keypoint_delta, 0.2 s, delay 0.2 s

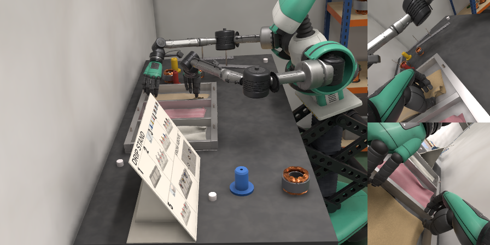R -184 779 1787, -18 97 -15, -6 -16 -98, 14, tips 15 32 124, 21 61 125, 4 61 125, -13 62 122, -27 64 109. L 0 786 1778, -1 100 5, -6 5 -100, 19, tips 15 -30 125, 21 -63 125, 4 -63 125, -13 -64 122, -28 -66 109. Base. Camera 845, -3 46 89, 100 7 0

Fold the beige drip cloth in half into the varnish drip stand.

R503484496499500514498501504t500500500i500499500m500500500r500499500l500500500 L501484501500500499500502490t500500500i500500500m500501500r500501500l500501500 B500500500
